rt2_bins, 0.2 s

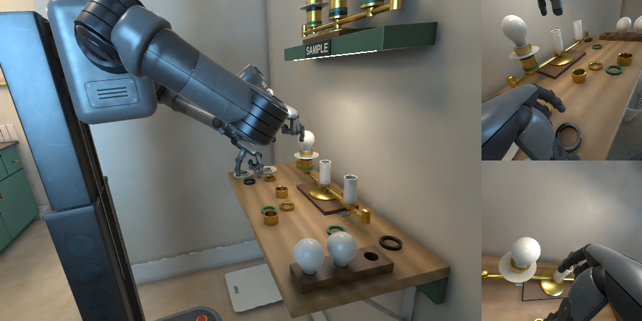R 511 -5 193, 4 6 -100, 78 -62 0, 51, tips 17 0 124, 28 90 126, 6 44 75, -13 40 67. L 418 142 34, -27 -30 -91, -79 61 4, 47, tips 16 -3 123, 27 -89 124, 6 -44 75, -13 -40 66. Base. Camera 124 -769 421, 27 91 -33, 95 -31 -9

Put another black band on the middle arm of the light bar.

0 121 97 115 135 122 122 128 129 130 128 128 126 127 128 128 128 128 128 128 128 128 128 128 128 128 132 128 128 128 128 128 128 128 128 128 128 128 128 128 128 128
